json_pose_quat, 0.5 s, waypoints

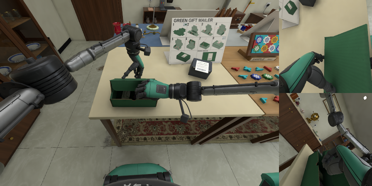R 428 -23 902, 38 56 -74, -6 81 58, 0, tips 15 47 121, 21 55 125, 4 53 123, -13 52 121, -24 55 108. L 570 15 890, -31 47 -82, -47 68 57, 96, tips 15 9 124, 22 -105 124, 4 -102 125, -13 -103 122, -27 -100 104. Base. Head -3 43. Camera 139 -4 1283, 63 -4 -77, -5 -100 1
{"right": {"position": [0.428, -0.023, 0.902], "rotation": [0.194, 0.030, 0.932, 0.304], "gripper": 0.000, "thumb": [0.015, 0.047, 0.121], "index": [0.021, 0.055, 0.125], "middle": [0.004, 0.053, 0.123], "ring": [-0.013, 0.052, 0.121], "little": [-0.024, 0.055, 0.108]}, "left": {"position": [0.570, 0.015, 0.890], "rotation": [0.082, 0.281, -0.913, -0.285], "gripper": 0.096, "thumb": [0.015, 0.009, 0.124], "index": [0.022, -0.105, 0.124], "middle": [0.004, -0.102, 0.125], "ring": [-0.013, -0.103, 0.122], "little": [-0.027, -0.100, 0.104]}, "base": [0.000, 0.000, 0.000], "head": [-0.052, 0.752]}

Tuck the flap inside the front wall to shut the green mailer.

{"right": {"position": [0.424, -0.020, 0.894], "rotation": [0.195, 0.047, 0.932, 0.301], "gripper": 0.001, "thumb": [0.016, 0.047, 0.121], "index": [0.021, 0.051, 0.124], "middle": [0.004, 0.052, 0.124], "ring": [-0.013, 0.051, 0.121], "little": [-0.028, 0.053, 0.109]}, "left": {"position": [0.566, 0.015, 0.882], "rotation": [0.068, 0.301, -0.925, -0.223], "gripper": 0.087, "index": [0.023, -0.110, 0.121], "little": [-0.028, -0.101, 0.104]}, "head": [-0.049, 0.753]}
